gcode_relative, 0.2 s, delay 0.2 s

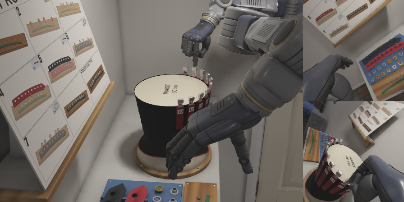R 472 -248 291, 16 23 -96, 54 79 28, 0, tips 21 44 80, 17 48 124, 6 44 74, -10 40 66, -22 39 60. L 429 393 363, 0 0 -100, -100 0 0, 96, tips 15 12 123, 21 -106 124, 4 -106 125, -13 -107 122, -28 -104 102. Base. Camera 445 861 728, 14 -87 -46, -99 -14 -5

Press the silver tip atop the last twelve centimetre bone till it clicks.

T1 G91 G1 X0.3 Y1.6 Z-7.9
T1 M100 (index) -0.6 1.1 -0.8
T2 G91 G1 X-0.9 Y0.5 Z0.2
